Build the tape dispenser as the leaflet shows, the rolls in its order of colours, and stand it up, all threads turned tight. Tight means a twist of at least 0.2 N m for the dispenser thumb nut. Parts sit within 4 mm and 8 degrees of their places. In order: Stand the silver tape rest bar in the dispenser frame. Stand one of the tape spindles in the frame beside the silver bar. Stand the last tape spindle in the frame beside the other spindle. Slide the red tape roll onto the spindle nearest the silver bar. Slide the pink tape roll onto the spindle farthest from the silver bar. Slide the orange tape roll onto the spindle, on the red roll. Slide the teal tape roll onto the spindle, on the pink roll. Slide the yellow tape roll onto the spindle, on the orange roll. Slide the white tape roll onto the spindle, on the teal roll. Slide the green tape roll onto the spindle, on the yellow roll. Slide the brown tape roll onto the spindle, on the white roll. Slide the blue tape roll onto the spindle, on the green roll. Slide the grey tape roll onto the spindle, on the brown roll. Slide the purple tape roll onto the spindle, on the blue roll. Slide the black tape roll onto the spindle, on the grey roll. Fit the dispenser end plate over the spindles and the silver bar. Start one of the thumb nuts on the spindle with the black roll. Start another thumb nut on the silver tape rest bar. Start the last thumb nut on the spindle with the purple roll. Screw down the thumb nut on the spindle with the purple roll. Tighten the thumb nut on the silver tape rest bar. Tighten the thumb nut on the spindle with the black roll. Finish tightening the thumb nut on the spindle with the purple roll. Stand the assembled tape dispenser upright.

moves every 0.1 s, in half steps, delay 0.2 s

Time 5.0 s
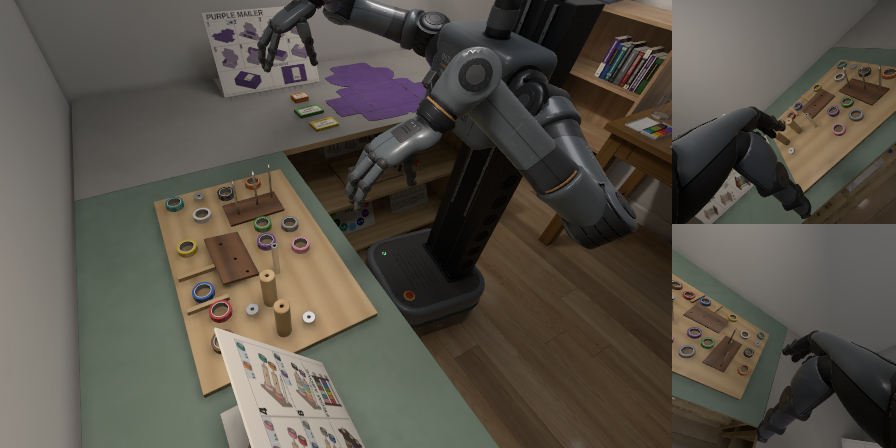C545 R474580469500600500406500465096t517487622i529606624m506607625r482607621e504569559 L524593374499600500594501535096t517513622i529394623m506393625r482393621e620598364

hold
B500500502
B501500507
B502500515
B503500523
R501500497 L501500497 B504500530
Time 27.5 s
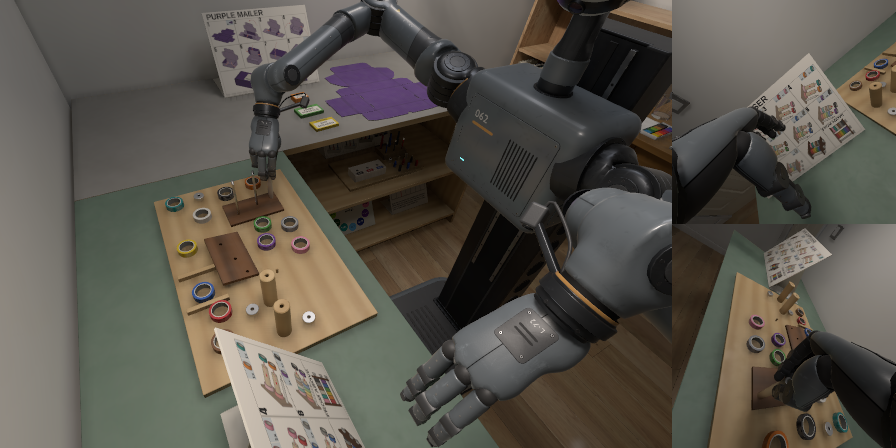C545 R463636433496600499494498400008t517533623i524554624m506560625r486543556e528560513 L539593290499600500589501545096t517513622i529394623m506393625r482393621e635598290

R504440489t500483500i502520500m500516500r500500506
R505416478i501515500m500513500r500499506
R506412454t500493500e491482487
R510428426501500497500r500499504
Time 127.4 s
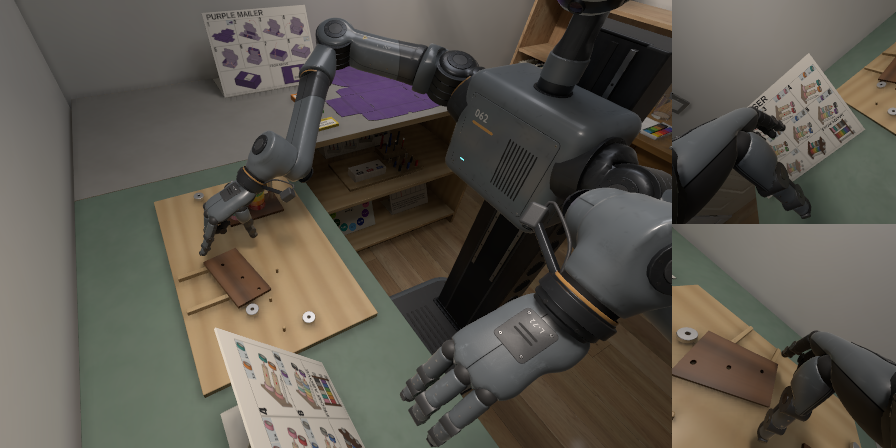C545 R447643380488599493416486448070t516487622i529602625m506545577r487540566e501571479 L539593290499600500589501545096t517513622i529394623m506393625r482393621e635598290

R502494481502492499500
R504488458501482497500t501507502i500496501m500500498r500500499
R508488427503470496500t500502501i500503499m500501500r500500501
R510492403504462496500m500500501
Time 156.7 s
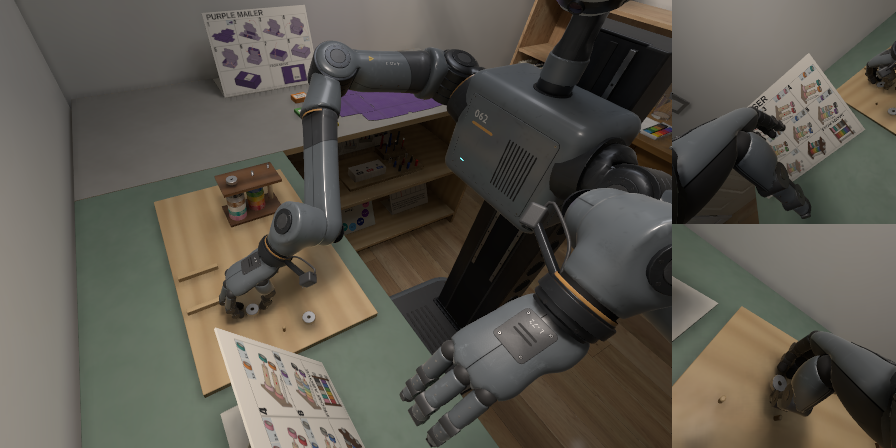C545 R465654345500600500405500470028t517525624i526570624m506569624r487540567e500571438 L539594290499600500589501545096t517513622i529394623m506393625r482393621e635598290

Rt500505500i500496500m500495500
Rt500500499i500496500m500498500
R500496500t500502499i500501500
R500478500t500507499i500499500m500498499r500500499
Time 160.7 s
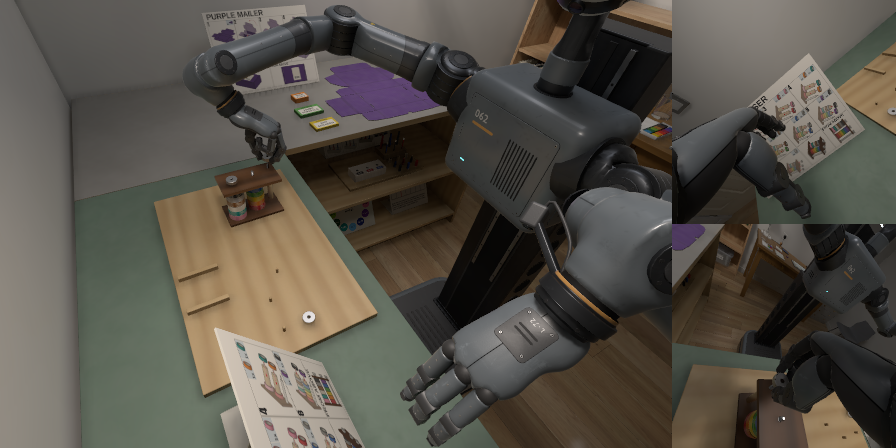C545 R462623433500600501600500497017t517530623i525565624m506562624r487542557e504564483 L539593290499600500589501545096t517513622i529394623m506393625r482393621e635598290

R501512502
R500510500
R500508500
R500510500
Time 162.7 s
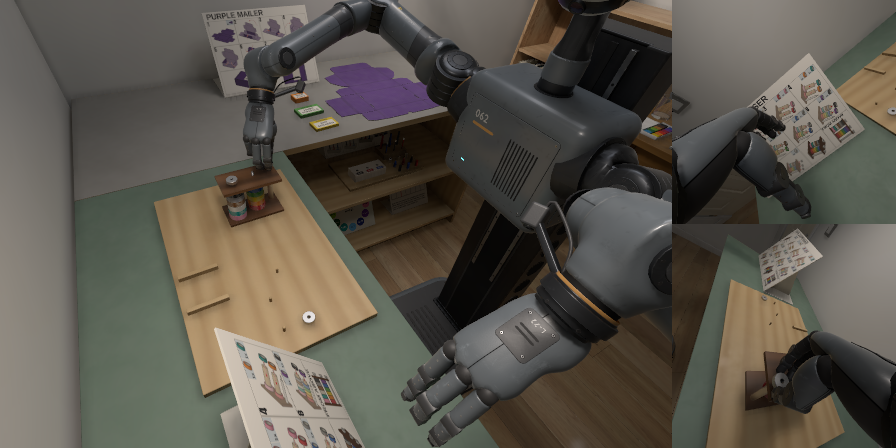C545 R462627433500600501484501401017t517530623i525565624m506561624r487542557e527559512 L539593290499600500589501545096t517513622i529394623m506393625r482393621e635598290

R500502500500558500500
R500502500500562500500
R500502500501564502500
R500500500499570503500
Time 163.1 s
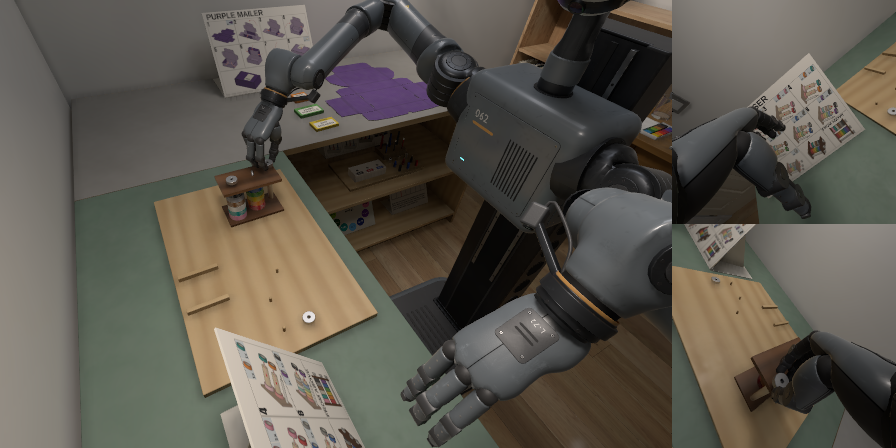C545 R462627433500600500442500419017t517530623i525565624m506562624r487542557e534558516 L539593290499600500589501545096t517513622i529394623m506393625r482393621e635598290

R500500500498576501500
R500502500500582500500
R500502500500588500500
R500502500500598500500e441510462
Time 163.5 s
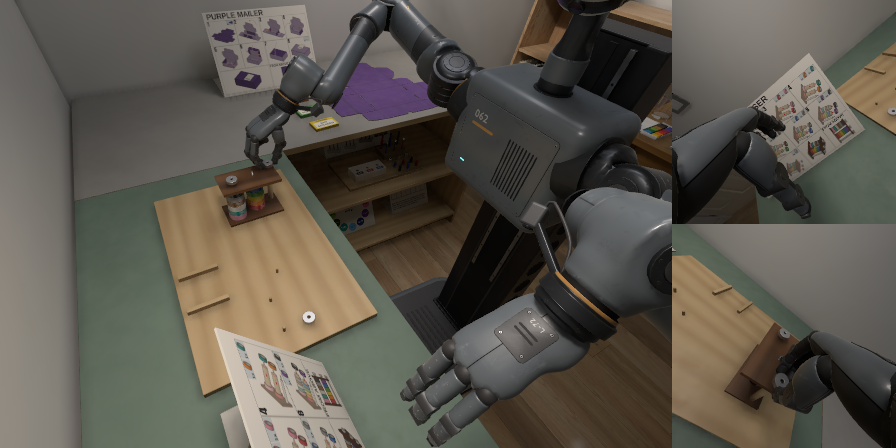C545 R462626433500600499408499461017t516530623i525565624m506562624r487542557e536558517 L539593290499600500589501545096t517513622i529394623m506393625r482393621e635598290

R500502500502608499500
R500502500502612499500
R500502500502614499500
R500500500504616498500t503511497m500495498r500501499
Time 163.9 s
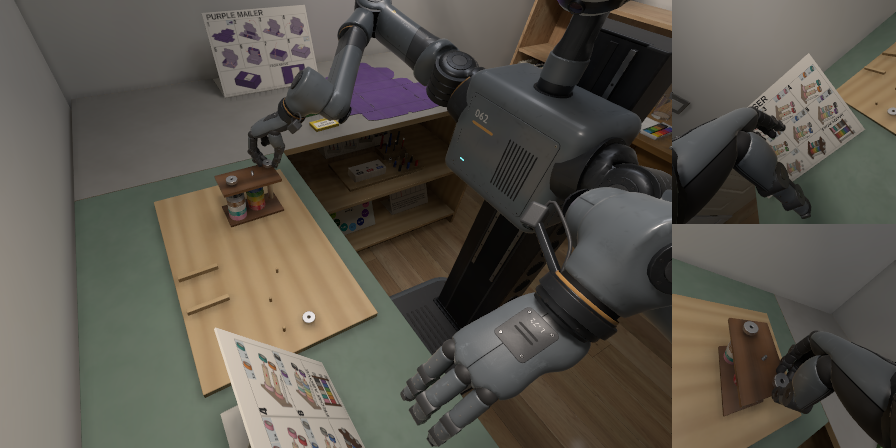C545 R462627433499600499406500535017t516530623i525565624m506562624r487542557e524560510 L539593290499600500589501545096t517513622i529394623m506393625r482393621e635598290

R500500500504614498500e440508416
R500502500503602496500e458492425
R502500499501586497500e473476436
R502500499502552499500
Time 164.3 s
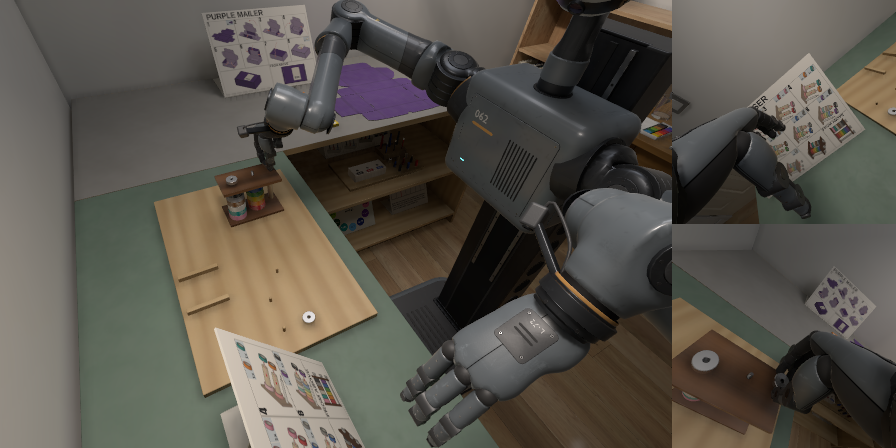C545 R462627433498600499465500594017t517530623i525564624m506562624r486543556e509563493 L539594290499600500589501545096t517513622i529394623m506393625r482393621e635598290

hold
R501500502501502497500
hold
Rt501509498i500496499m500497499
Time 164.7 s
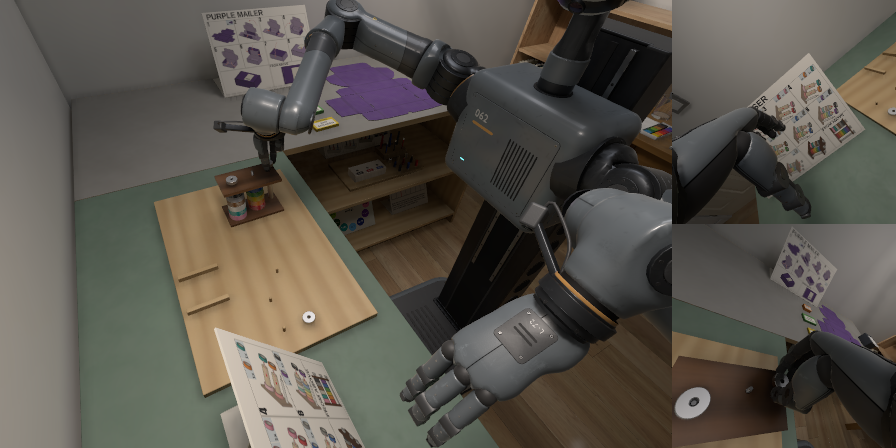C545 R462627433499600501496499600017t517530623i525565624m506561624r486543556e505560485 L539594290499600500589501545096t517513622i529394623m506393625r482393621e635598290

Rt500503500i500499500m500499500e503488496
R500498500t500499500i500501500m500501500
R500496500t500499500i500501500m500502500e503486496
R500496500t500498500i500502500m500502500e503486496
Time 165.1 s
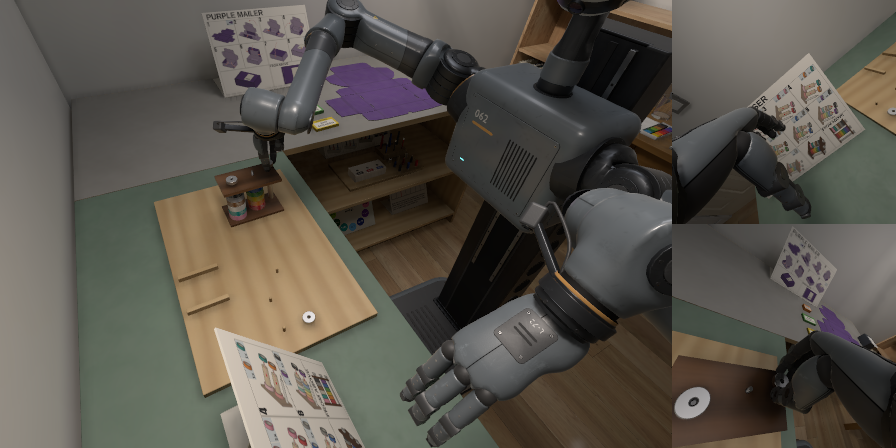C545 R462627433499600501496499600018t517529624i525565624m506562624r486543556e505559484 L539594290499600500589501545096t517513622i529394623m506393625r482393621e635598290

R500490500t500498500i500502500m500502500e504486498
R502482499t500495500i501506500m500507500r500499502e504486498
R505470488500490500500t500493500i501507500m500510500r500499505e506474495
R511468472500476500500r500499505e508466489
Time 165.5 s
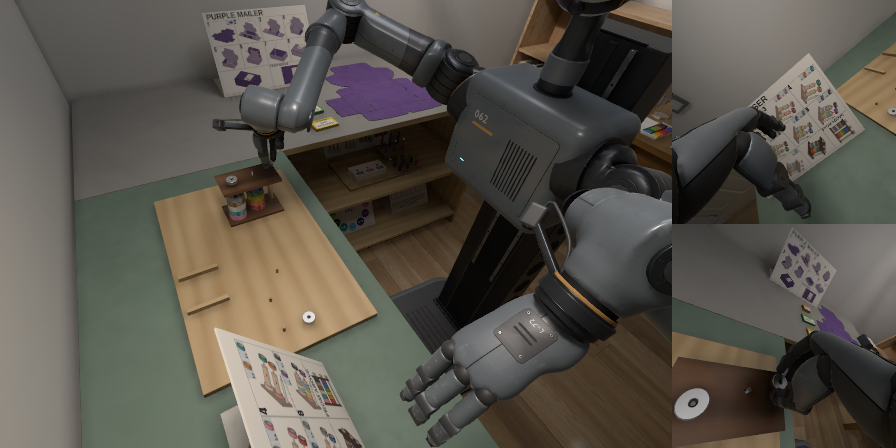C545 R462625433499600501496499600023t517527624i525568624m506564624r486543556e506557483 L539593290499600500589501545096t517513622i529394623m506393625r482393621e635598290

R521482443500458500500r500499505e502470477
R529502419500444500500r500499505e495484467
R533518408500436500500r500499505e489498463
R533528405500432500500e487504464
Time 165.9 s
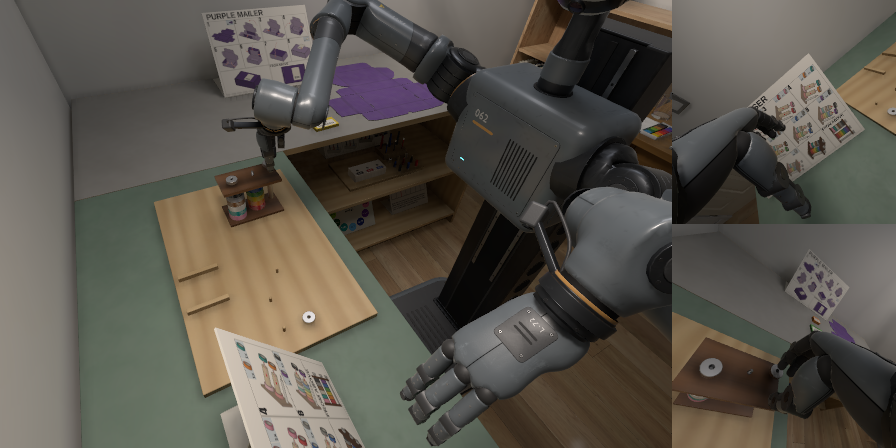C545 R465620424499600501472499596037t517520624i526574624m506574625r487541562e507551481 L539593290499600500589501545096t517513622i529394623m506393625r482393621e635598290

R534532407498432501500e488506461
R533536410497432499500e488510461
R533538408499432498500e486518462
R533538408498432501500e485526465
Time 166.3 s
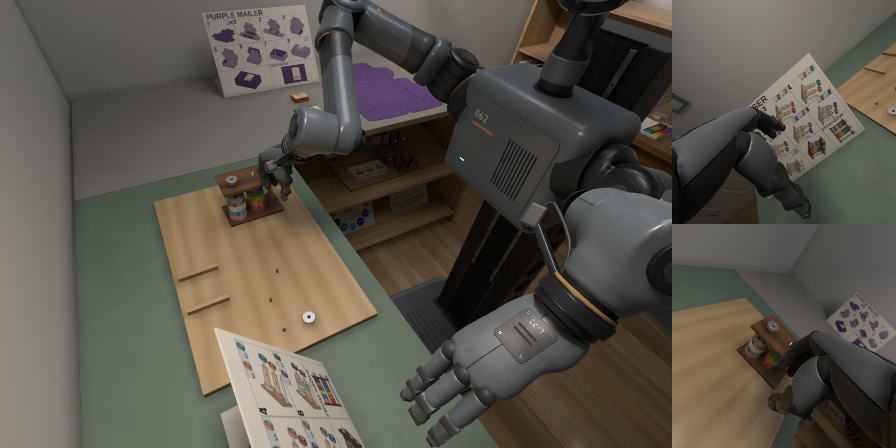C545 R472626403499600501429499570038t517520624i526574624m506574625r487541566e504551472 L539594290499600500589501545096t517513622i529394623m506393625r482393621e635598290

R533536408498434501500
R533536408497434499500
R533534408497432499500
R533532408497432499500e495518462
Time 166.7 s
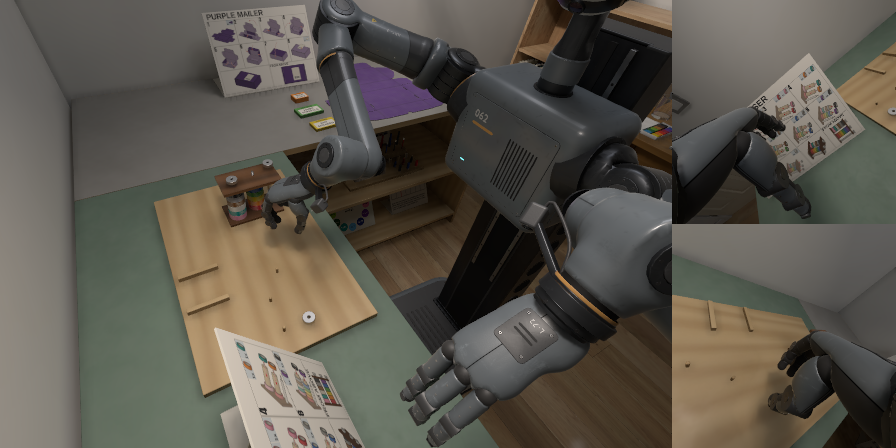C545 R480634382499600501403499526038t517520624i526574624m506574625r487541566e501555463 L539593290499600500589501545096t517513622i529394623m506393625r482393621e635598290

R533532408497432499500e497516462
R532528406498434501500e497518462
R532524406497434499500e497522459
R531518409497436499500e500518460
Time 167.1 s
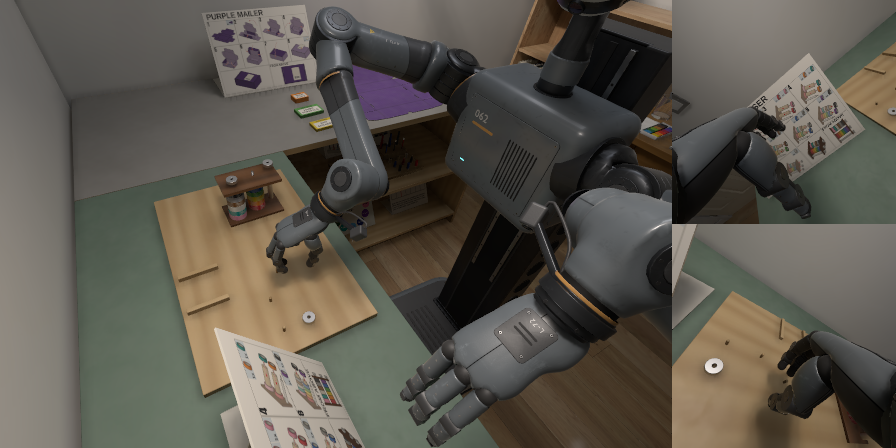C545 R487642362500600501403500475038t517520624i526574624m506574625r487541566e500559454 L539594290499600500589501545096t517513622i529394623m506393625r482393621e635598290

R524510426497448499500
R516506447498464501500
R508506471498482501500
R503508492497494499500
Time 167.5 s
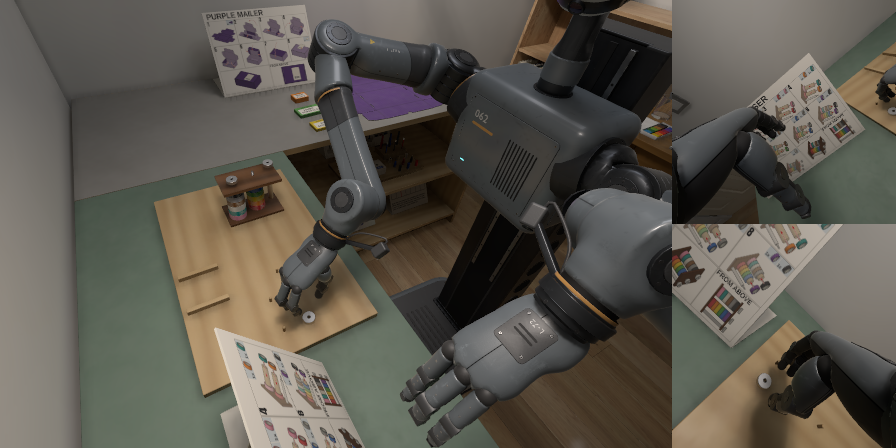C545 R493645344500600501423500437038t517520624i526574624m506574625r487541566e500563445 L539594290499600500589501545096t517513622i529394623m506393625r482393621e635598290

R498506501
hold
hold
hold
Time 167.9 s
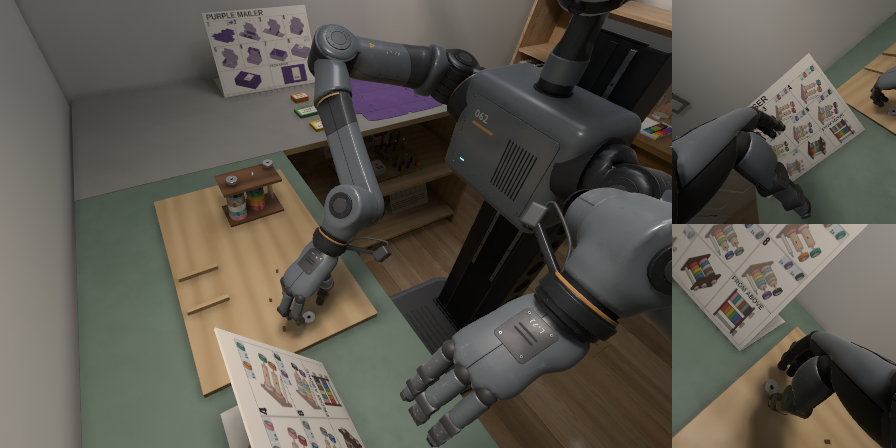C545 R494646342500600500426500432038t517520624i526574624m506574625r487541566e500564443 L539593290499600500589501545096t517513622i529394623m506393625r482393621e635598290

R502518499t500504500i500498500m500497500
R500536500t500506500i500496500m500495500
R500538500i500496500m500495500
R498528501t500505500i500496500m500495500
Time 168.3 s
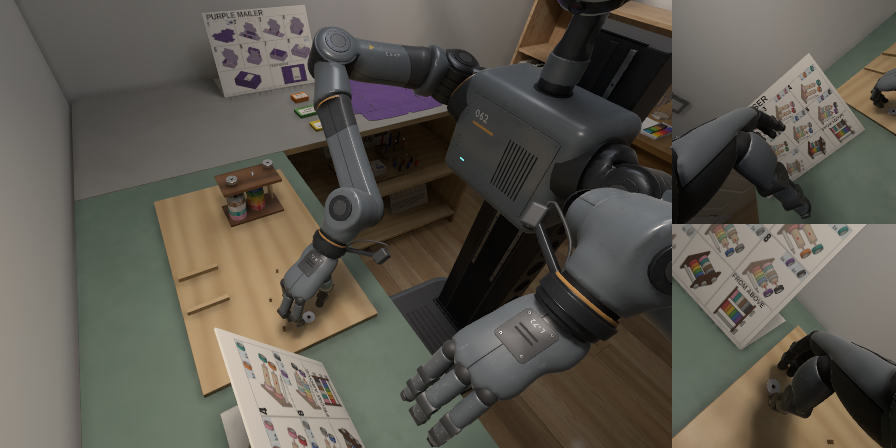C545 R494649342500600500426500433035t517522624i526573624m506573625r487541566e499565443 L539593290499600500589501545096t517513622i529394623m506393625r482393621e635598290

R501516502t500505500i500496500m500495500
Ri500496500m500495500e501498497
Rt500505500i500496500m500495500
Rt500506500i500496500m500495500
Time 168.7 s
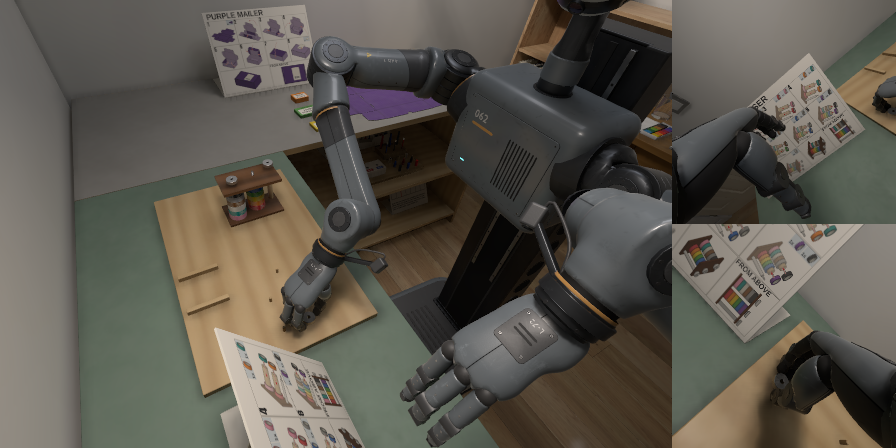C545 R494654342500600500426500433023t517528624i525568624m506566625r487541566e499570442 L539593290499600500589501545096t517513622i529394623m506393625r482393621e635598290

Rt500500499i500501500m500495500
R500498500t500505498i500499499m500499499
R500478500t501509497i500496499m500498498r500500498
R497454504500496500500t501511497m500497498r500500497
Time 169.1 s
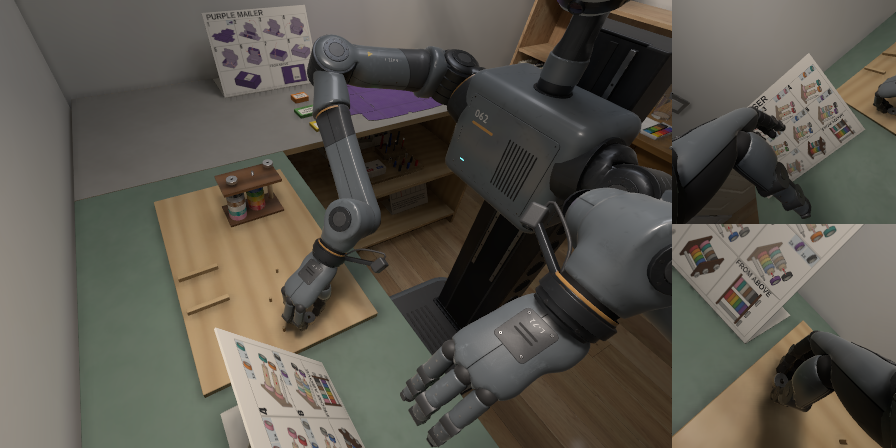C545 R494654342500600500426500433019t517529624i525567625m506562625r487541566e499569442 L539594290499600500589501545096t517513622i529394623m506393625r482393621e635598290

R483444533500474500500t500508499i500497500m500497499
R468444565500450500500t500508498i500496499m500496498r500500497e501444597
R459450585500440500500i500495499r500500497
R459454588502436499500t501510497i500494498m500495498
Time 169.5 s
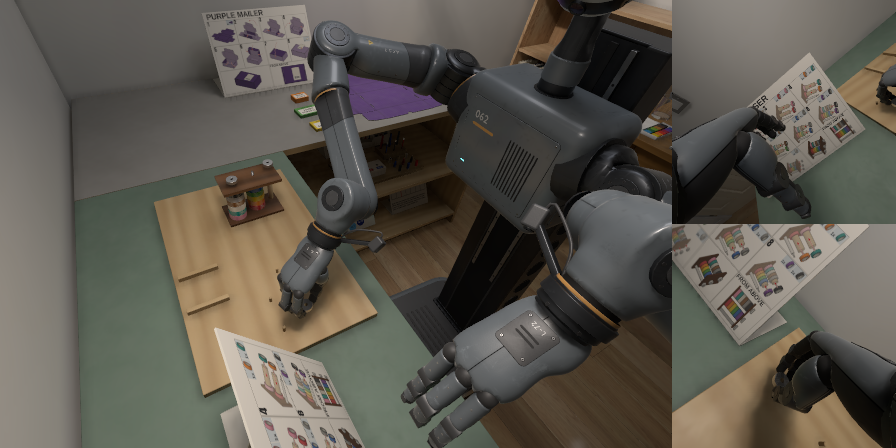C545 R492645347500600500436500423018t517531624i525567625m506563625r487541564e499564448 L539594290499600500589501545096t517513622i529394623m506393625r482393621e635598290

R465464573501444497500t502511497r500500497e528434557
R470470557499456498500m500495498e528442535
R470474553500460500500r500501497e517478539
R470474557500458500500t501511497e503524556
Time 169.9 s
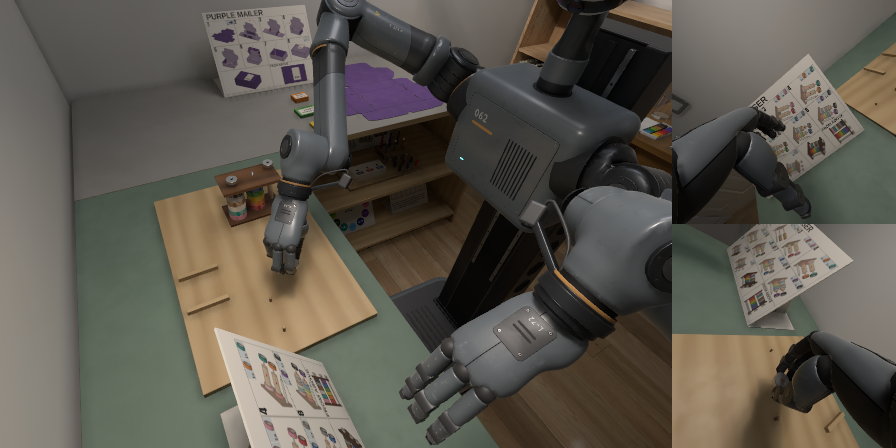C545 R483636364500600500474500403017t517531623i525566624m506563624r487541560e503551467 L539593290499600500589501545096t517513622i529394623m506393625r482393621e635598290

R468474565502454499500e496556564
R463474574502448499500r500501498e497562557
R459470580502442499500
R458466586502436499500
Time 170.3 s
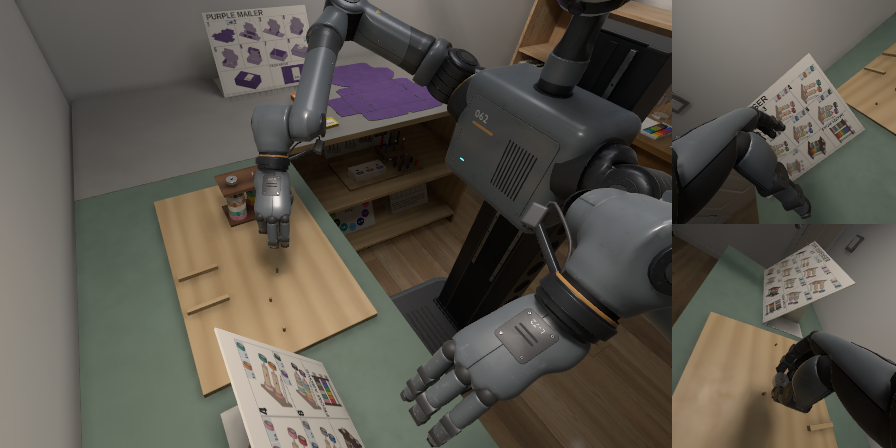C545 R476630377499600500506500400017t517531623i525566624m506562624r487542558e505554478 L539593290499600500589501545096t517513622i529394623m506393625r482393621e635598290

R459466588501432497500
R456470591501432497500
R454474592502434499500e492506484
R453476595502434499500
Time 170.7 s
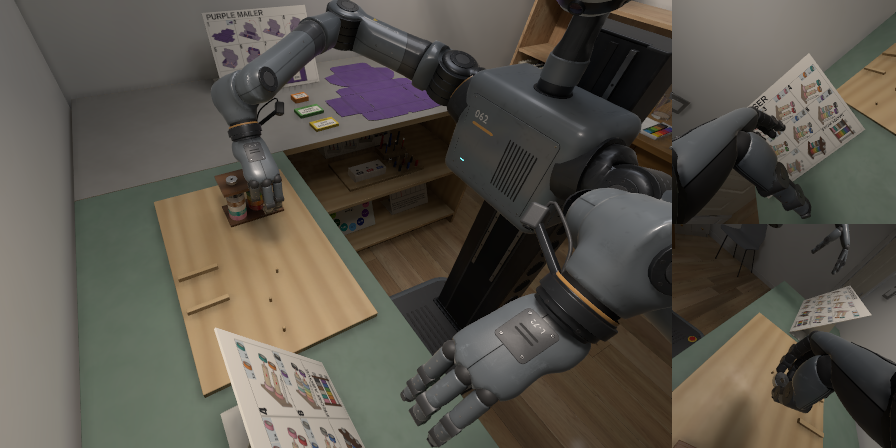C545 R467623396499600500552500415017t517531623i525566624m506563624r486542556e505561485 L539593290499600500589501545096t517513622i529394623m506393625r482393621e635598290

R454480592502434499500
R459488588504438498500
R467498568504452498500e490506471
R475504548504468498500e495498476
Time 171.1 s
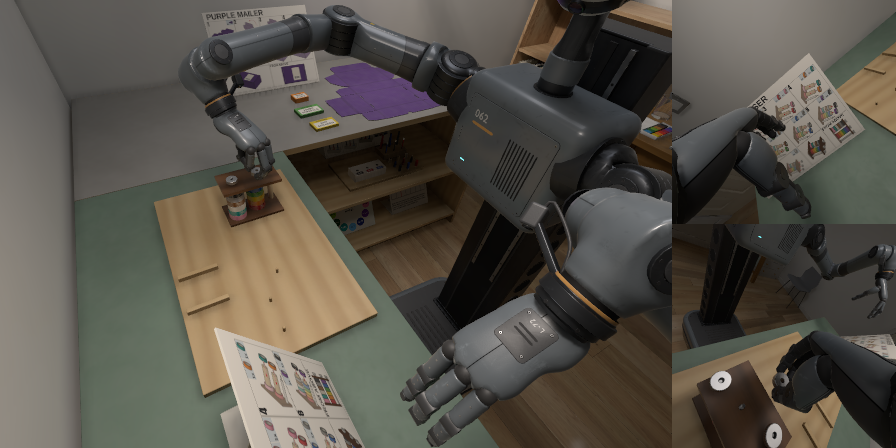C545 R457619416499600499586501449017t517531623i525566624m506562624r486542556e503564481 L539593290499600500589501545096t517513622i529394623m506393625r482393621e635598290

R488508526502482499500e497496486
R497510508e497504495
Re499502498
R500504500503500501500
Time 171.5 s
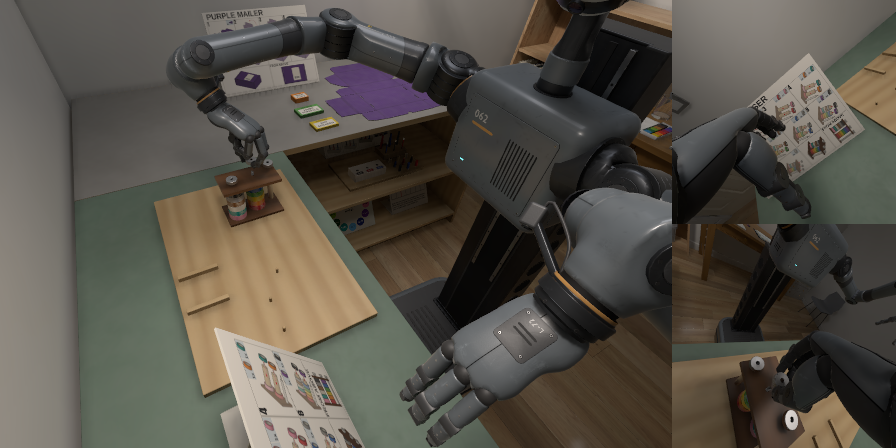C545 R453620425500600500595500468017t517531623i525566624m506563624r486542556e501564476 L539594290499600500589501545096t517513622i529394623m506393625r482393621e635598290

hold
hold
R498508501501500497500
R496516500502500495500
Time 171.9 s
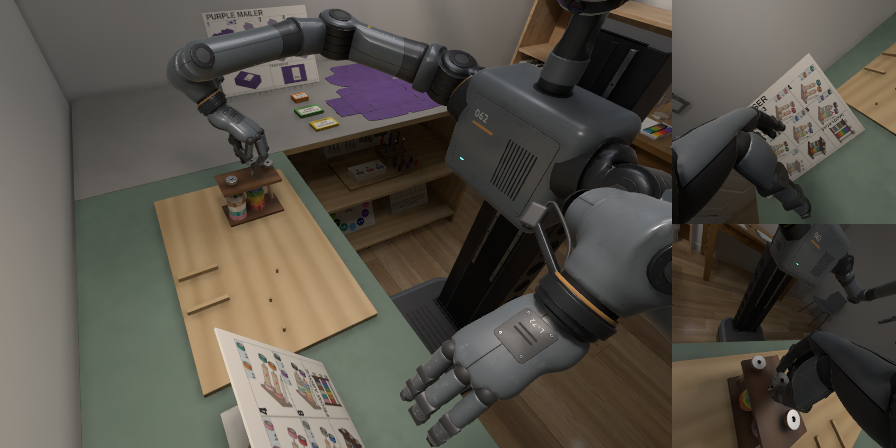C545 R453620425500600501595501468017t517531623i525566624m506563624r486542556e501564476 L539593290499600500589501545096t517513622i529394623m506393625r482393621e635598290

R497518499503500496500
R500516500
R501514502
R501512502
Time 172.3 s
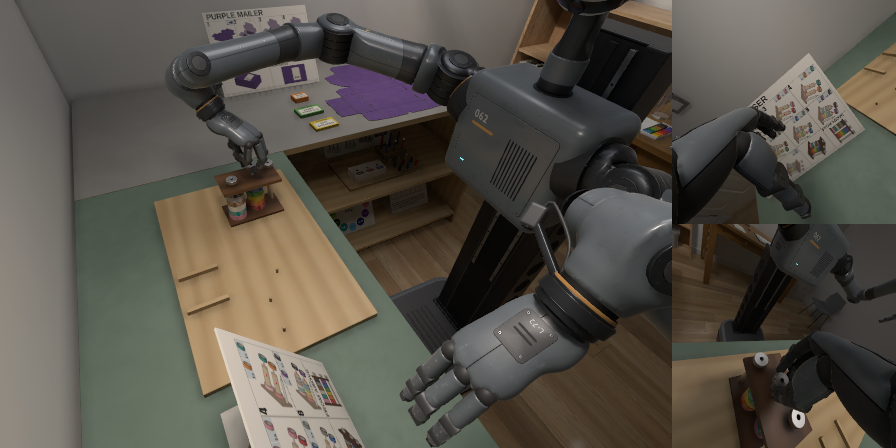C545 R453623425502600502595499468017t517531623i525566624m506563624r486542556e500566474 L539594290499600500589501545096t517513622i529394623m506393625r482393621e635598290

R500510500
R499508498
R500506500
R500506500
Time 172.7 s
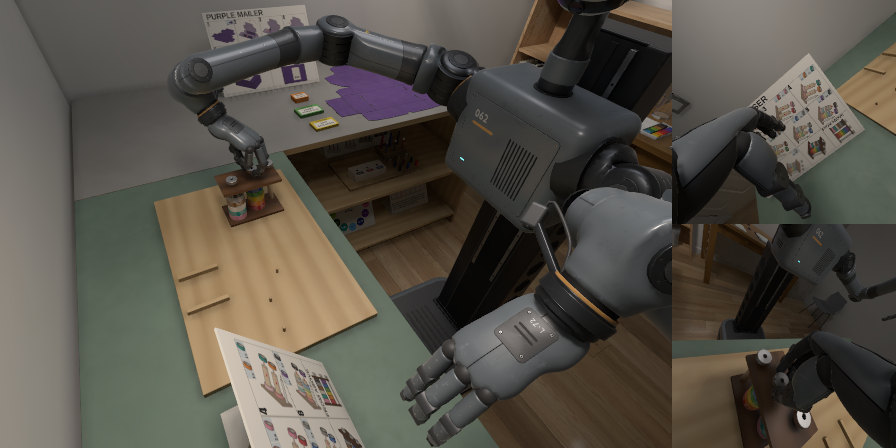C545 R453626425502600502595499468017t517531623i525566624m506563624r486542556e500567474 L539593290499600500589501545096t517513622i529394623m506393625r482393621e635598290

R500502500
hold
R500502500
hold
R500502500500504500500
R500502500500520500500
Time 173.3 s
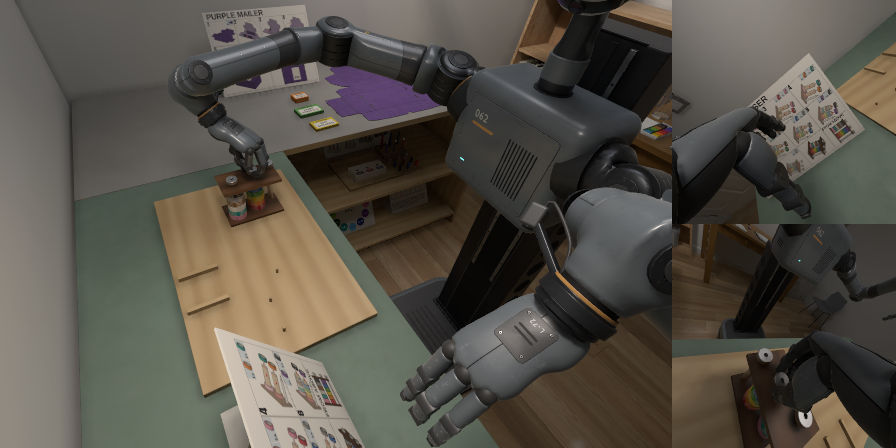C545 R453627425502600502595499468017t517531623i525566624m506562624r486542556e500568474 L539593290499600500589501545096t517513622i529394623m506393625r482393621e635598290

R500502500500540500500
R501500502500564500500e520486555
R501500502498584501500
R501502502498600501500t503511497i499494499m500496499
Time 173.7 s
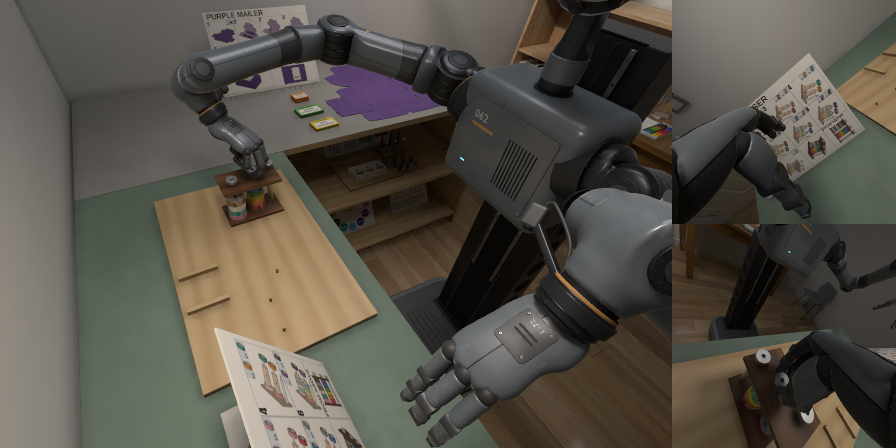C545 R453627425502600502589499454017t516531623i525566624m506562624r486542556e501567478 L539594290499600500589501545096t517513622i529394623m506393625r482393621e635598290

R501502502498608501500e560472593
R503502501497604499500
R503502501497596499500
R503502501498582501500
